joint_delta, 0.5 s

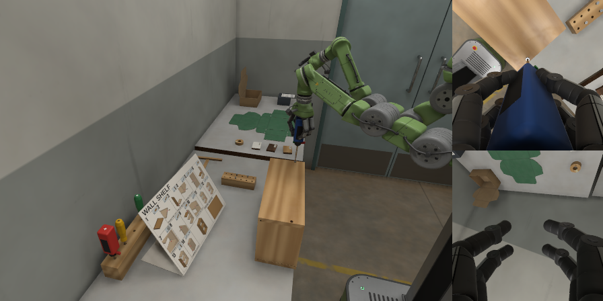R joints 35 35 50 59 35 -108 -82, 640 -591 538, 67 -47 -58, 30 88 -36, 40, tips 19 -28 146, 18 28 147, -18 28 147, -18 -28 147. L joints -33 67 23 22 61 -147 -129, 597 -146 375, -2 -2 -100, 74 -67 0, 20, tips 22 17 144, 18 -19 145, -18 -15 144, -18 17 144. Torso joints 752. Base. Camera 600 948 916, 25 -82 -51, -96 -29 -1

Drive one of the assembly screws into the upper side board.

R498504495497496504498499t500499500i500500500m500501500r500500500 L504486490518494508468485t496468481i502548467m502542470r502455468 B500500500
